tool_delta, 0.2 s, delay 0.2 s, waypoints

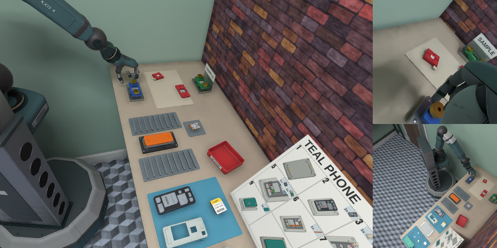R -163 620 815, 0 100 0, 89 0 45, 27, tips 15 18 124, 15 76 125, 6 43 74. Base. Camera 665, 11 72 68, 99 -15 0

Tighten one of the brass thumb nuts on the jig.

R484499500500500503499t500500500i500497500m500500500 B500500500
